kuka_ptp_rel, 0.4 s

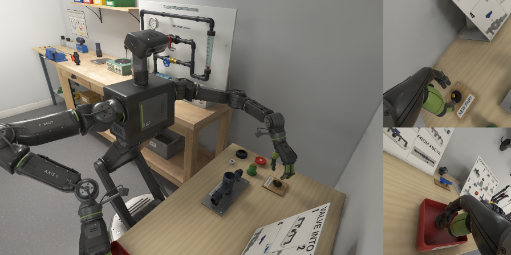R joints 48 100 -75 128 16 -50 93, 402 -465 35, 26 -12 -96, 87 -40 29, 4, tips 15 37 124, 24 57 125, 7 55 126, -10 43 56, -22 42 51. L joints 80 40 -75 75 73 -60 13, 639 213 85, 0 0 -100, -93 37 0, 40, tips 15 -20 124, 24 -75 126, 6 -74 125, -10 -40 66, -21 -39 59. Torso joints 393. Base. Camera 773 -592 713, -52 68 -51, 77 64 5

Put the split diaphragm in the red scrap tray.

R: GRIP(11.1)
R: SET_thumb({thumb_x 0.6, thumb_y -11.9, thumb_z 2.2})
R: SET_index({index_x 0.5, index_y 8.4, index_z 1.0})
R: SET_middle({middle_x 0.5, middle_y 9.4, middle_z 2.4})
L: GRIP(31.8)
L: SET_thumb({thumb_x 0.0, thumb_y -1.2, thumb_z -0.1})
L: SET_index({index_x 0.0, index_y 5.8, index_z 0.0})
L: SET_middle({middle_x 0.9, middle_y 4.0, middle_z 0.1})
